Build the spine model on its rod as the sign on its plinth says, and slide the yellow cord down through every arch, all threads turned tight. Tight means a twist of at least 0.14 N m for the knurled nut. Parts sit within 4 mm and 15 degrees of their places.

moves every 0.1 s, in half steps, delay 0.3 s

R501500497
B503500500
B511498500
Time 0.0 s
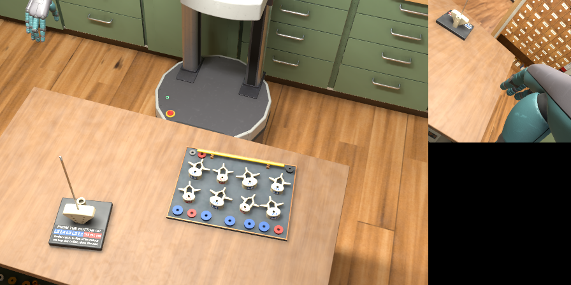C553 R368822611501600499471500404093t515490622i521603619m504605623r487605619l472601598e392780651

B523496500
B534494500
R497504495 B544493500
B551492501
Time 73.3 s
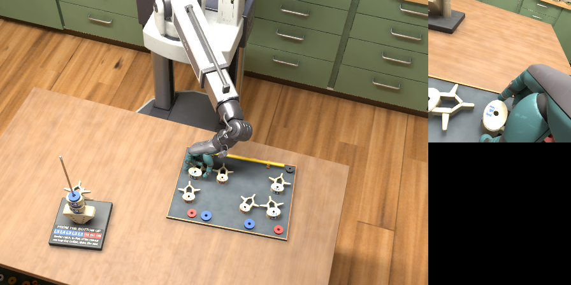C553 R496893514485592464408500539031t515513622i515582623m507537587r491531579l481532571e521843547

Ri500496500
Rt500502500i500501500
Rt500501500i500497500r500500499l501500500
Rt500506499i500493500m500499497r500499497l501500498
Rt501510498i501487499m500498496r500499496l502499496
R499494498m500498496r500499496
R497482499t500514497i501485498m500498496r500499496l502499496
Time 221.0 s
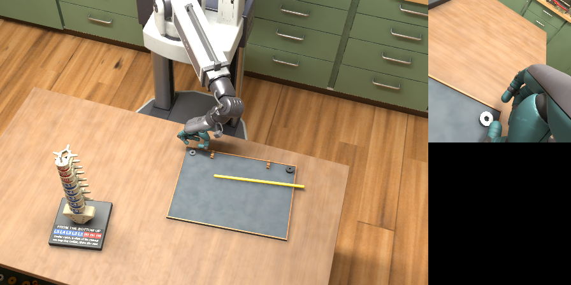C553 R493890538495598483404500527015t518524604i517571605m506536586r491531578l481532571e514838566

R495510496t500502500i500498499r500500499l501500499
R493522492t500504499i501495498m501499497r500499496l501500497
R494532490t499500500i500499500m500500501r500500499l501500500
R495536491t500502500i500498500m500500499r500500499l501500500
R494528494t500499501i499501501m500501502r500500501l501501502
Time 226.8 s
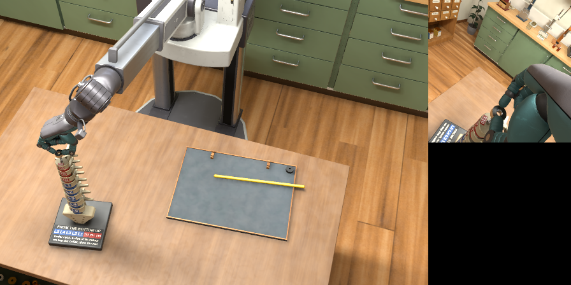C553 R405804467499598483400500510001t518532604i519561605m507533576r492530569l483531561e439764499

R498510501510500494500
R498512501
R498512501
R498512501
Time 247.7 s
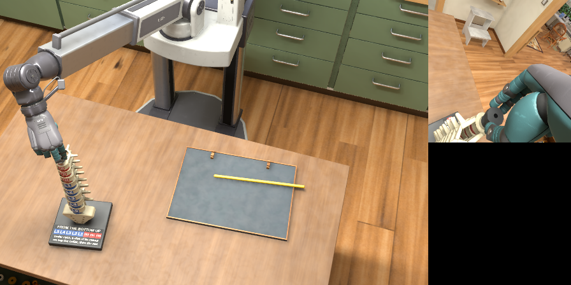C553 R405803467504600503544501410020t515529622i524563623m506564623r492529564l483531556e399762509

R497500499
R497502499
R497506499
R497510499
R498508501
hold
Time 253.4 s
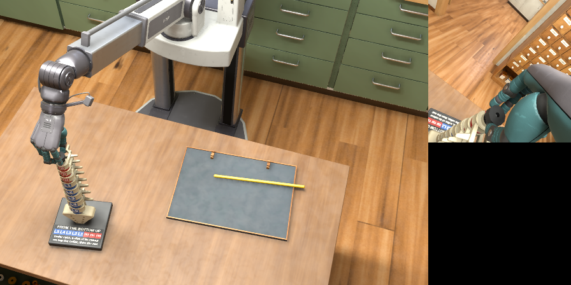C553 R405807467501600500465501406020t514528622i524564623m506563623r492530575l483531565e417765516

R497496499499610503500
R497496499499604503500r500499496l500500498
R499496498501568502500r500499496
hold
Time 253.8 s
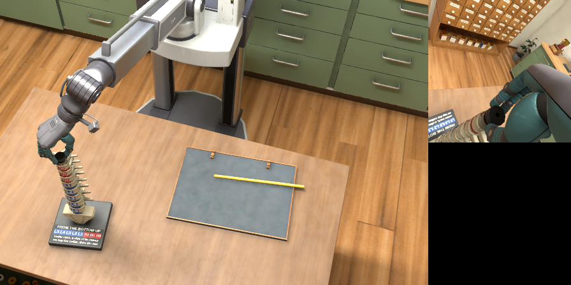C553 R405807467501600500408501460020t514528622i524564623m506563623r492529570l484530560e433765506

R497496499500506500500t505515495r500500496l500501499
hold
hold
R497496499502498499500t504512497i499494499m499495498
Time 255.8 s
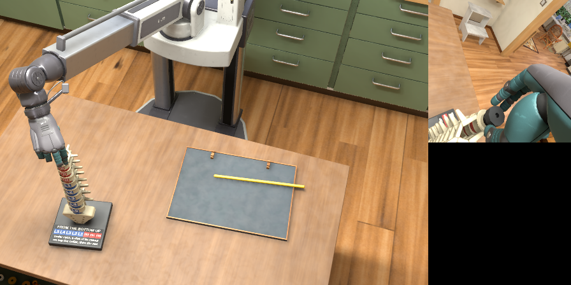C553 R405806466499600500546500411029t514525622i524569623m506569623r491530575l482531565e401765511

R500500500500502500500t501505500i500492499m500495500
R500500500500504500500i500492499
R500500500500504500500t501500500i500498500m500495500
R499500498500504500500i499499500m500495500
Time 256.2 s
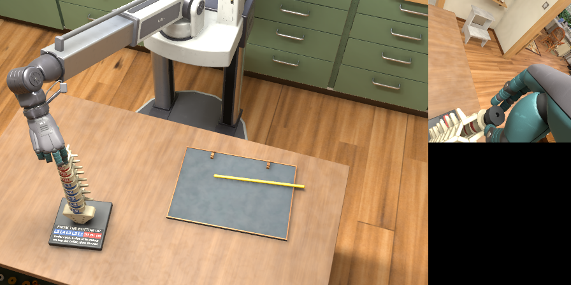C553 R405807467500600500546500411026t515526622i524567623m506568623r491531578l482532569e399765510

R499500498500504500500m500497500
R498500501500512500500t501509498i499495499m500498499r500499498l500500499
R498500501500548500500t501514496i499493498m500497498r500499496l501499497
R498500501500586500500t501514496l501499496
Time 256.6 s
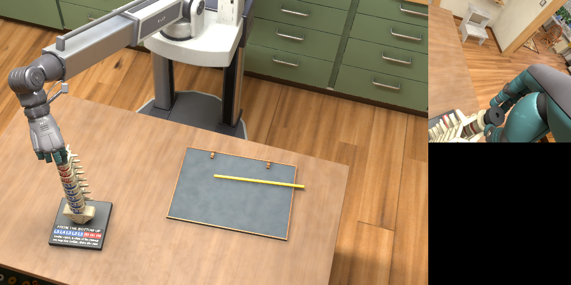C553 R405807466500600500544500410023t515526622i524564623m506563623r491532579l482532570e400765511

R498500501500606500500i499493499m500495498r500499496l502499496
R498498501498610501500t503514496i499492498m499494497r500499496l501499496
R498498501498610501500t504515496i498490498m499493497r500499496l501499496
R498498501499610503500t504516495m499492497r500499496l501499496
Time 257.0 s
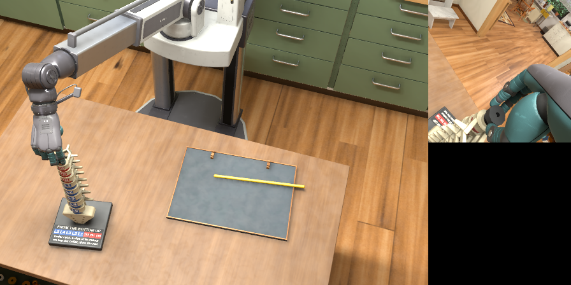C553 R405807467501600501503501400021t513528622i524564623m506564623r491531576l483531567e408765514

R498498501499612503500r500499496l501500496
R497498499499612503500r500499496
R498498501501612502500m500493497r500499496l500500498
R498496501501606502500r500499496l500500498
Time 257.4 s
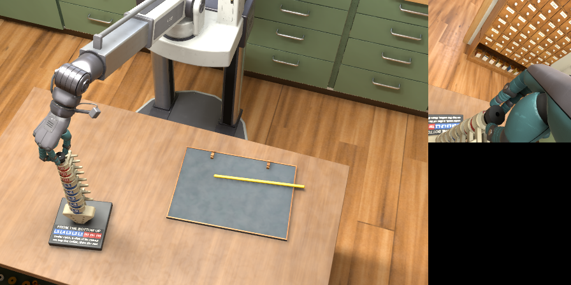C553 R405807467501600500431501427020t514529622i524564623m506563623r491529572l484530562e426765513

R499496498501568502500
R497496499501528502500r500500496l500501499
hold
hold
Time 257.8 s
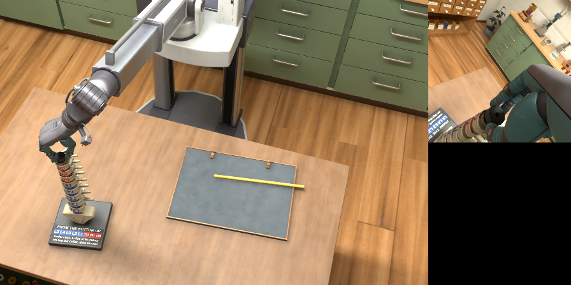C553 R405807467500600499400500494020t514528622i524564623m506563623r491528568l484530558e437765498

R498500501500500500500r500500497
hold
hold
hold
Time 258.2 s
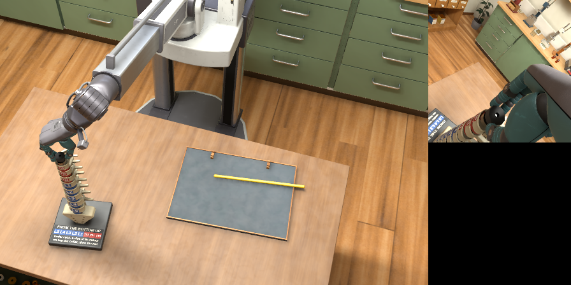C553 R405807467500600500400500499020t514528622i524564623m506563622r492528566l483531557e438765494

R497498499500498500500t503514496i499492498m500495498
R497498499500490500500t501506498i500497499m500498499r500500499l501500500
R497498499502452499500t500499500i500501500m500501500r500500501l500500501
R497498499502412499500r499500500l500500501
R497498499500392500500i500501500m500501500r500500499l500500501
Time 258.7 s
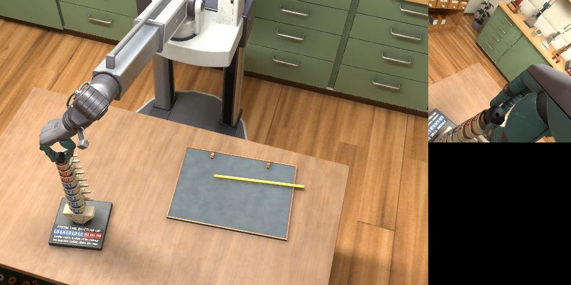C553 R405807467500600499400500498020t514528622i524564623m506563622r492528565l483531557e438765494

R499500498500388500500t500499500m500501500r500500499
R499500498500388500500t499498500i500502500m500502500
R499500498499388498500t499497500i500503500m500503500
R499500498499386498500t500498500r500500501
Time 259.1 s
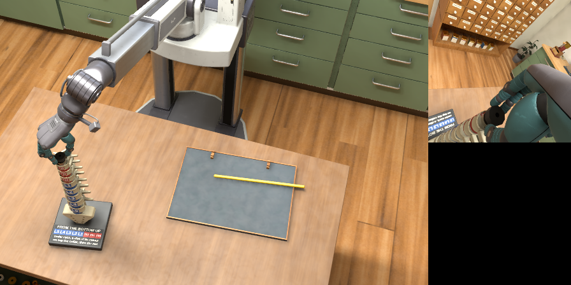C553 R405807467500600501419500441024t514526622i524565623m506565623r492528566l483531557e433765506

R497500499499386498500t501500500i500502500m500502500r500500502l500500502
R498500501499388498500t501502500i500502500r500502505l500499505
R500500500500396496500i500501500m500501500r500501506l499500509
R499500498500432496500r500501504l500500506
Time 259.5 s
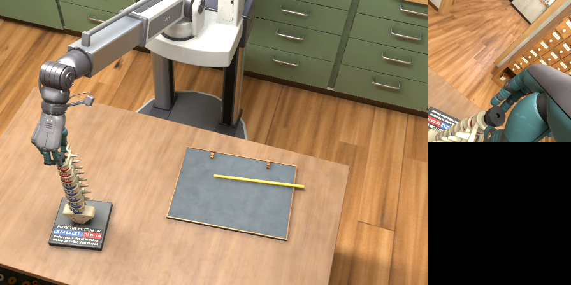C553 R405807466499600501488501401029t514524622i524568623m506568623r492528566l483531557e417765515

R497500499501472497500r500501503
Rr500501503l500501502
Rl500501502
Rt500502500i500498500m500499500r499501504l500502506
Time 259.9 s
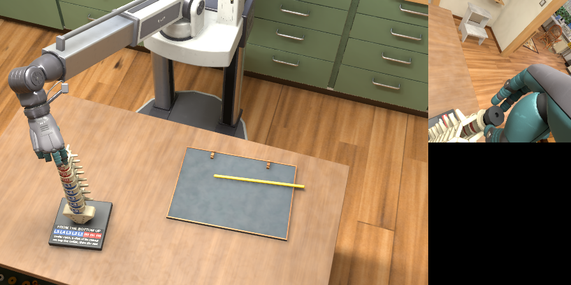C553 R405807466500600500545500411029t515525622i524569623m506569623r492530573l482531564e400765511

Rt500506500i500494500m500495500
R499500498500502500500l500501504
R499500498500504500500t500500499i500494499m500495500
R499500498500506500500t500500499i500498500m500495500
Rt501503499i499498500m501500500
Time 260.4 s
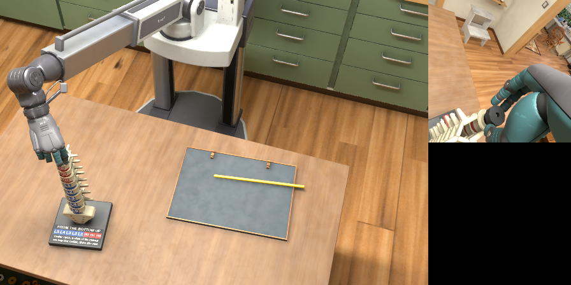C553 R405807467500600500546500411026t515527622i524568623m506567623r491531578l482532569e400765510

R500500500500510500500t501511498i499496499m500499499r500500498l501500500
R498500501500546500500t502516496i499493499m500496498r501499496l501499497
R498500501500586500500t502514496i499494499l502499496
R500500500498608501500t502514496i499493499m500495498r500499496
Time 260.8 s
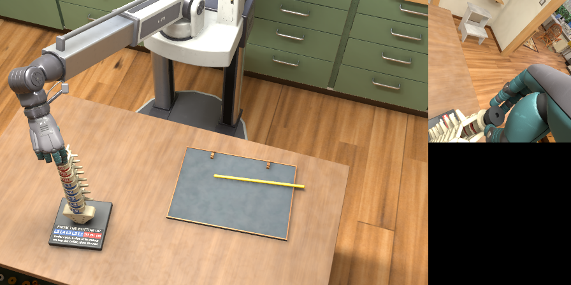C553 R405807466500600500543500410023t514526622i524565623m506563623r491531578l482532570e400765511

R499500498498612501500t503514496m500494498r500499496l501499496
R497498499498612501500t504516495i498492498m500493497r500499496l501499496
R498498501499610503500t504517495r500499496l501499496
R500498500499612503500m499493497r500499496l501500496
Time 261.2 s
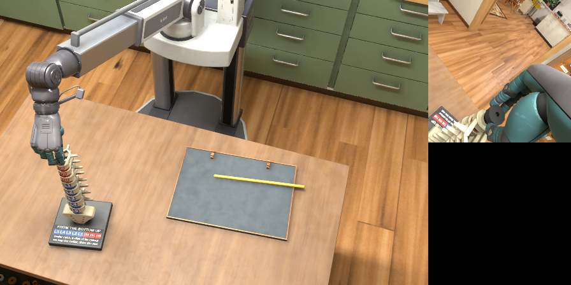C553 R405807467501600501494501400020t513529622i524564623m506564623r492531575l483531566e412765516

R499498498499612503500i499491498r500499496
R497498499499612503500r500499496l500500498
R498498501501604502500r500499496l500500498
R497498499501568502500
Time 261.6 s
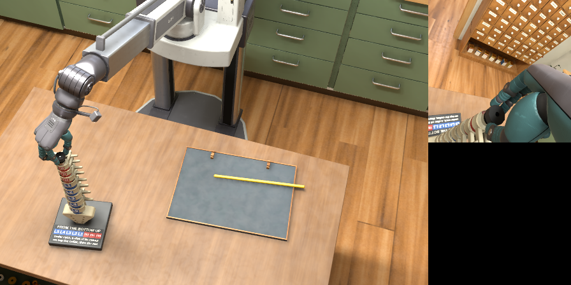C553 R405807467501600500424501435020t514529622i524564623m507564622r492529571l484530561e430765510

R497498499t504516495r500500496l500501498
hold
hold
Rt503511497i499494499m500496499r500500498
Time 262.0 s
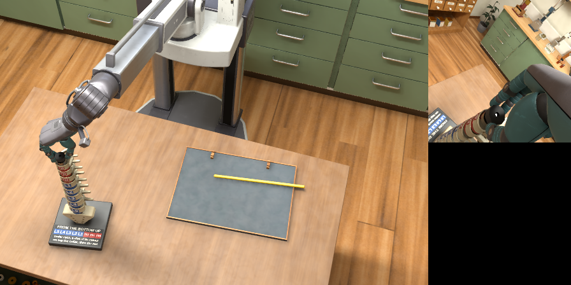C553 R405807467500600499400500497020t513529622i524564623m506563622r492528567l483530558e438765495

R497498499500490500500t501504499i500498500m500499500r500499500
R497498499500452500500t500499500i500501500m500501500r500500501
R497500499502414499500
R497500499500392500500i500501500m500501500
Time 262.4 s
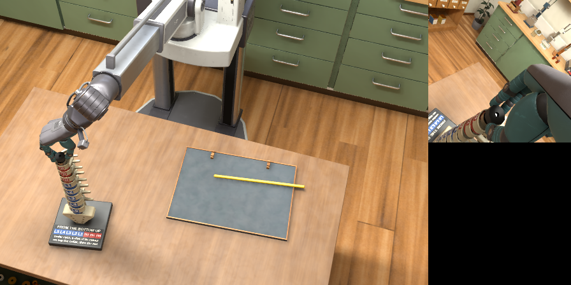C553 R405807467500600500400500499020t514529622i524564623m506564622r492528565l483531556e438765494

R497500499500388500500t499499500i500501500m500501500
R497500499499388498500t499497500i500503500m500503500
R499500498499388498500i500503500
R499500498499386498500i500503500r500500501l500500502
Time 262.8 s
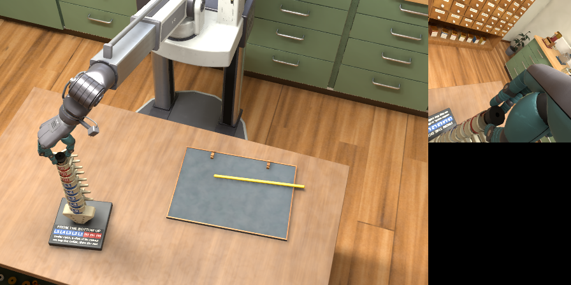C553 R405807467500600501414500449024t514527623i524565623m506565623r492528566l483531557e433765506

R499500498499386498500t501500500r500500503l500499505
R497500499499386498500t501501500i499501500m500501500l499500509
R500500500501394497500t501502499r499502506l499500506
R500500500501432497500r499502506
